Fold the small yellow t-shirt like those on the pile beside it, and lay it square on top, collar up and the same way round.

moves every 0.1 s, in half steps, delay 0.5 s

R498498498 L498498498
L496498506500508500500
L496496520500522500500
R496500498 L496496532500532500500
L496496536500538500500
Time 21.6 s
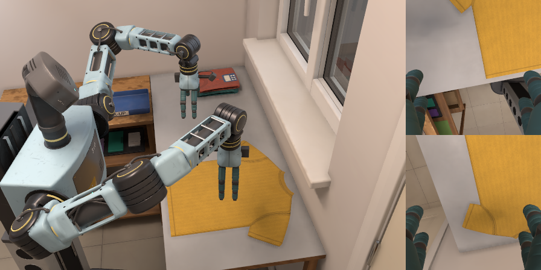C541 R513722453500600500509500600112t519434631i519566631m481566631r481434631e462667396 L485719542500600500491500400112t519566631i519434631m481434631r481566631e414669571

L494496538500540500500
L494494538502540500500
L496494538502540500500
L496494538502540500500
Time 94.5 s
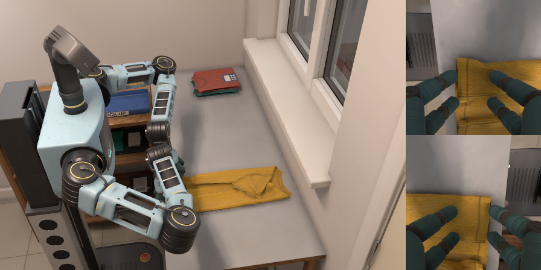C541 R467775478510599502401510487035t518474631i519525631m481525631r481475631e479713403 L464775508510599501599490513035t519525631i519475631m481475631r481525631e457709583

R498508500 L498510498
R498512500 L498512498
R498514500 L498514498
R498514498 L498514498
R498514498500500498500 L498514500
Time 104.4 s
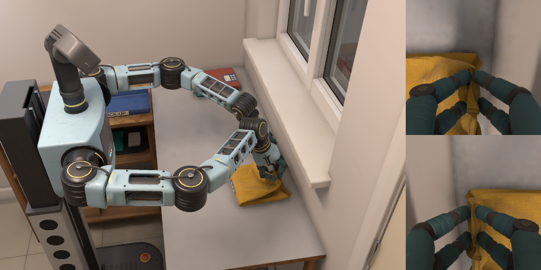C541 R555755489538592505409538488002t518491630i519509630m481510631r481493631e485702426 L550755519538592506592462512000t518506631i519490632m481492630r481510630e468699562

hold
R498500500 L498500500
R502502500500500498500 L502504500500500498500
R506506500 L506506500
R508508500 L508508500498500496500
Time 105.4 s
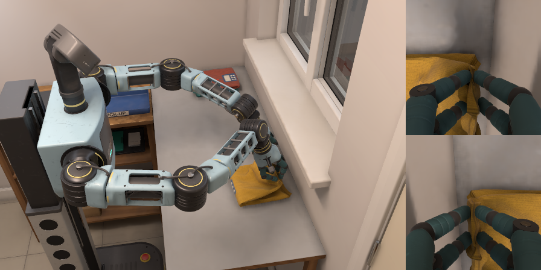C541 R556756489539592505409539488002t518491630i519509630m481510631r481493631e485702427 L552756519539592505591460512000t518506631i519490632m481492630r481510630e468700561

R506510500 L506510502
R506510500 L506510502500500498500
R506510502500500498500 L506510500
R506510502 L506510500500500496500
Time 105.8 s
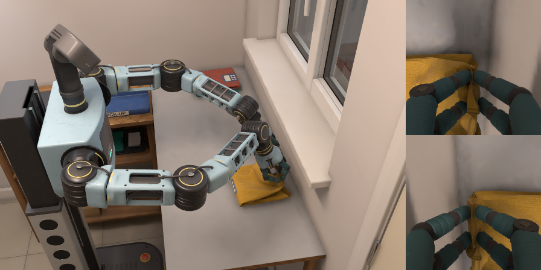C541 R558757489540591505409541488002t518491630i519509630m481510631r481493631e485703428 L553757519541591505590459512000t518506631i519490632m481492630r481510630e468701561

R504510502500500496500 L506512500
R504510500 L504512502
R504510500 L504510502502500496500
R506510500 L504510502
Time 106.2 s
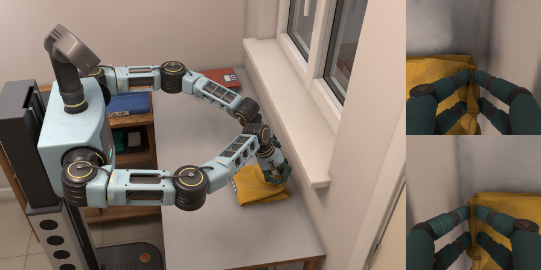C541 R559759490542591506410542488002t518491630i519509630m481510631r481493631e485704429 L554759519541591505590458512000t518506631i519490632m481492629r481510630e468702560

R504512500500500496500 L504510500
R504512500 L504512500500500498500
R502512500 L504512500
R504512500 L504512500500500496500
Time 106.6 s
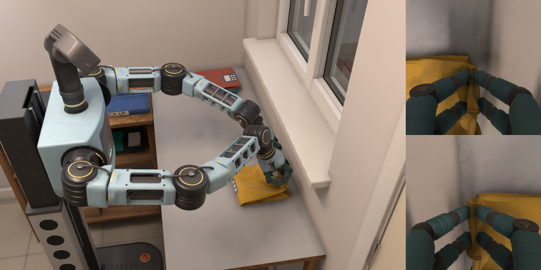C541 R560761490543590506411543488002t518491630i519509630m481510631r481493631e485705430 L556762519543590505589457512000t518506631i519490631m481492629r481510630e468703559

R504512500500500498500 L502512500
R502512500500500496500 L502512500500500496500
R502512500 L502512500
R502512500502500496500 L502512500500500496500
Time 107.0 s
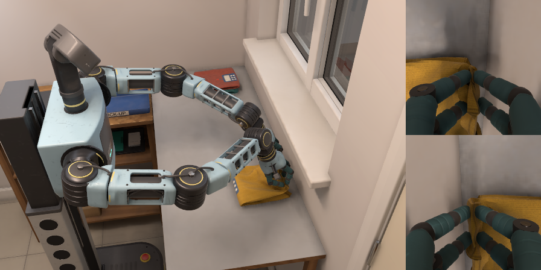C541 R562764490544590506411545488002t518491630i519509630m481510631r481493631e485706431 L557764519544590506589456512000t518506631i519490631m481492629r481510630e469704557

R502512500 L500512502
R500512500 L500512502
R500512500500500498500 L500512502500500498500
R500512500500500496500 L500512500500500496500
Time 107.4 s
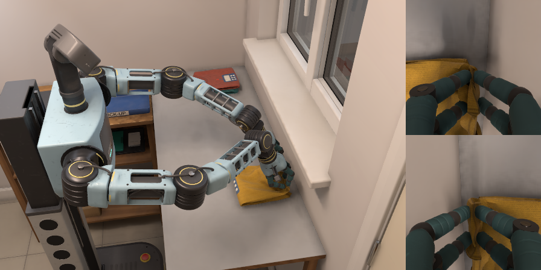C541 R563766490545589506412546488002t518491630i519509630m481510631r481493631e485707432 L558766519546589506588454512000t518506631i519490631m481492629r481510630e469705557

R500512500 L500512500
R500512500500500496500 L500512500
R500512500 L500512500500500498500
R498514500 L498514500500500496500
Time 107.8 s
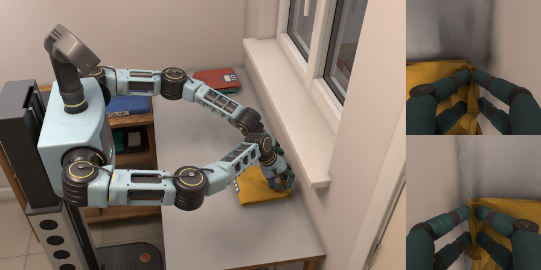C541 R563768490546588506412547488002t518491630i519509630m481510631r481493631e484708433 L559768519546588506588453512000t518506631i519490631m481492629r481510630e468707556

R498514500500500496500 L498514500
R498514498 L498514500
R498512498 L498512500502500498500
R498510498502500498500 L498508500
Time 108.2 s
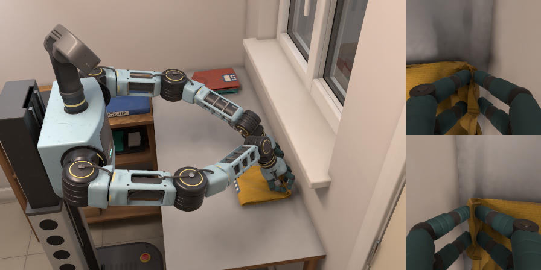C541 R564771490548588506413548488002t518491630i519509630m481510631r481493631e484710433 L559771520548588506587452512000t518506631i519490631m481492629r481510630e468708556

hold
L496500500500500498500
hold
hold
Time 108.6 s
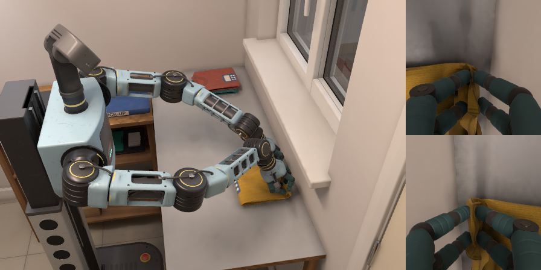C541 R564773490549587506414550488002t518491630i519509630m481510631r481493631e484711433 L559773520549587506586451512000t518506631i519490631m481492629r481510630e468709555

hold
hold
hold
hold
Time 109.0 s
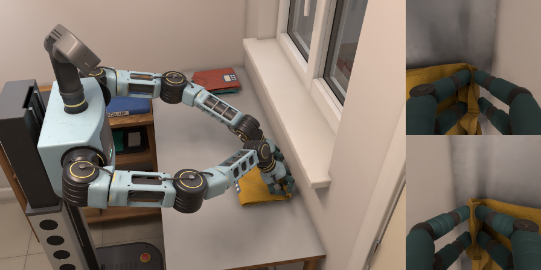C541 R564774490550587507414550489002t518491630i519509630m481510631r481493631e484711433 L559774519550587506586450512000t518506631i519490631m481492629r481510630e468709555

R496496498
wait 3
Rt500522487i500468478m500465476r500534475 Lt500475484i500536474m500531479r500467478
Rt500513493i500479488m500477486r500522486 Lt500486491i500524485m500520488r500479488
Rt500497499i500500498m500498497r500500497 L498498500t500504498i500502496m500499498r500499498
Rt500488501i500513501m500511500r500486500 Lt500515500i500488500m500487502r500511501
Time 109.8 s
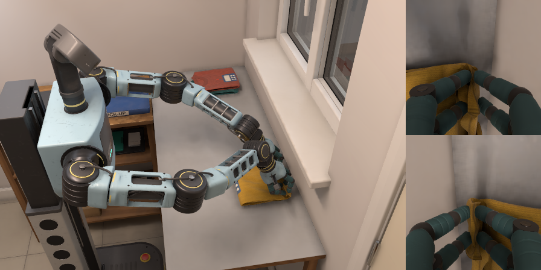C541 R564774490550587507414550489002t518491630i519509630m481510631r481493631e484711432 L559774520550587506586450512000t518506631i519490631m481492629r481510630e468709556

Rt500487501i500515502m500513500r500485500 Lt500516501i500486501m500485502r500513501
Rt500488501i500515502m500514501r500485501 Lt500513501i500486501m500486502r500513501
Rt500496500i500506501m500506500r500493500 Lt500504501i500494501m500494501r500506501
Rm500501500r500499500 Li500498500m500499500r500501500
Rt500502500i500497500m500497500r500503500 Lt500499500
Rt500506499i500490498m500491498r500510498
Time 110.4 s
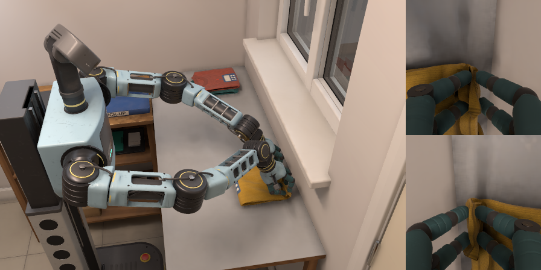C541 R564774490550587507414550489014t518484630i519514630m481515630r481486630e484711432 L560774520550586506586450512012t518515630i519487630m481486630r481515630e468709555

R498496500t500501500i500498500m500499500r500501500
Ri500502500 L496496500
Rm500504501r500496501
R496496500
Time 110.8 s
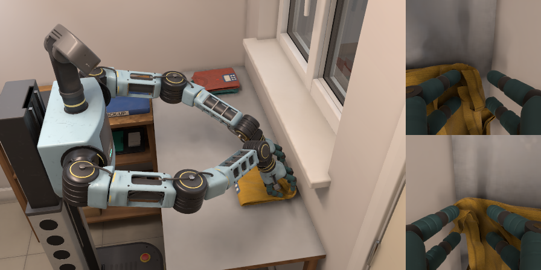C541 R564774490550587507414550489030t518477631i519523631m481523631r481477631e484711432 L560774520550586506586450512029t518523632i519478631m481477631r481523631e468709555

L498496500
hold
L498496500
R498496500
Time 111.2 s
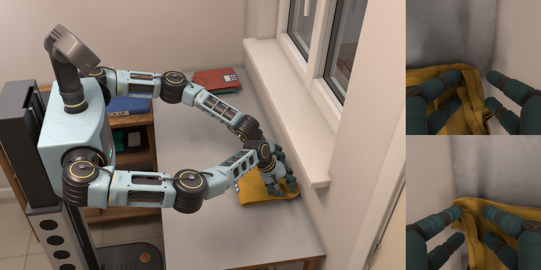C541 R564774490550587507414550489026t518479631i519521631m481521631r481479631e484711433 L559774520550586506586450512028t518522631i519478631m481478631r481522631e468709556

L496496500
hold
R496496498 L496496500
R496496498
hold
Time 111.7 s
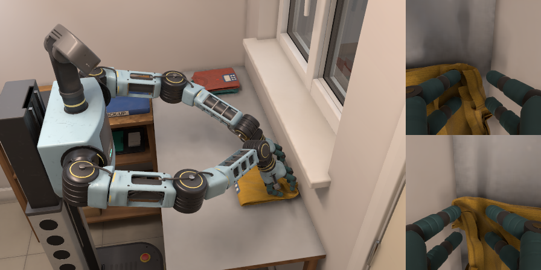C541 R564773490550587507414550489027t518478631i519522631m481522631r481478631e484711432 L560774520550586506586450512028t518522631i519478631m481478631r481522631e468709555

hold
hold
hold
hold
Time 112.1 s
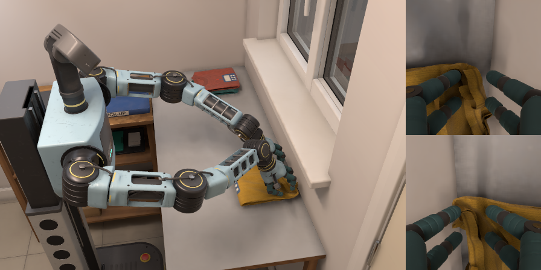C541 R564773490550587507414550489027t518478631i519522631m481522631r481478631e484711432 L559773520550586506586450512028t518522631i519478631m481478631r481522631e468709556

L496496500
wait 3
R496474500 L496486500t500503500i500497500m500498500r500502500
R494452500 L496472500t500512500i500488500m500488500r500512500
R492438498 L494460500
R486438496498500502500 L494456500m500491500r500509500
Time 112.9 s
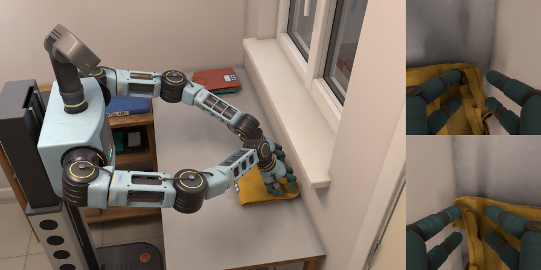C541 R564773490550587507414550489027t518478631i519522631m481522631r481478631e484711432 L559773519550586506586450512028t518522631i519478631m481478631r481522631e468709556

R474444486498500506500 L492456498
R462450474498500508500 L490460498
R446458458498500510500 L482462496
R434464445498500512500 L472464494500500498500
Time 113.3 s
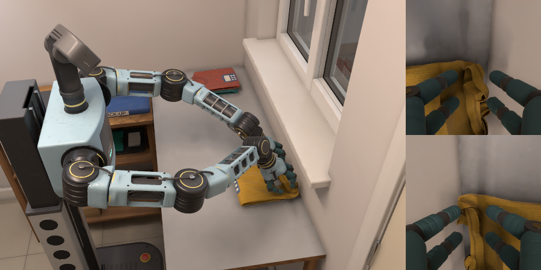C541 R563766490550586507414550489028t518478631i519522631m481522631r481478631e485708430 L559769520550586506586450512048t518533631i519468631m481468631r481532631e468707557

R427472437498500514500 L458468488
R425476435498500516500e487482422 L448470482500500496500
R427480431498500518500 L440476477502500496500
R429480427496500518500 L438484475502502496500
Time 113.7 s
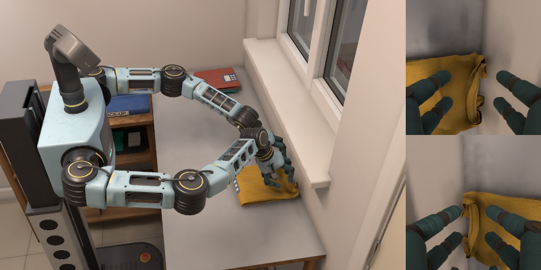C541 R557758485546589506412547488028t518478631i519522631m481522631r481478631e485704423 L557762519550586506586450512052t518534631i519466631m481466631r481534631e468704560

R429484423496500520500 L440492473500500496500
R429484421496500520500 L442498471500500494500e496492514
R427486421498500520500 L442504469500500494500
R427488421498500520500 L444508468502500494500
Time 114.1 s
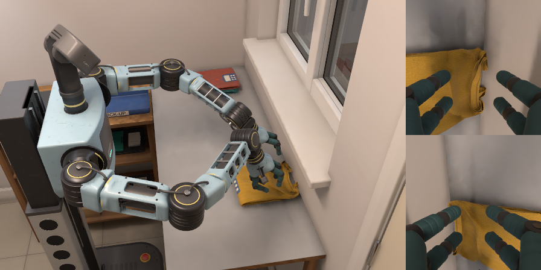C541 R546754476540592505409540488028t518478631i519522631m481522631r481478631e483701408 L550758516552585507584448512052t518534631i519466631m481466631r481534631e467702566

R425492423498500520500 L446510468502500494500
R425494425496500520500 L446512468502500494500
R427496431496500520500 L448514468500500494500
R427496437496500520500 L452514470500500494500
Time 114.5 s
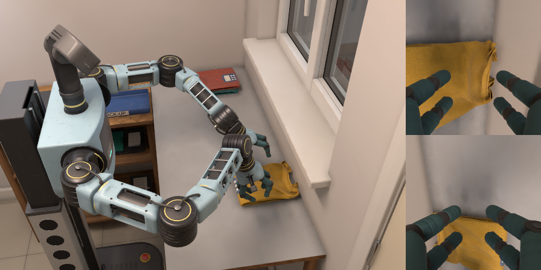C541 R533751461529596504405529487028t518478631i519522631m481522631r481478631e478700395 L540757511555583507582444511052t518534631i519466631m481466631r481534631e466700569

R426498443498500518500 L454516474500500494500
R428500447498502518500 L458516478
R430500451498502518500 L460518482500500496500
R432500455496500516500 L464520484500500496500
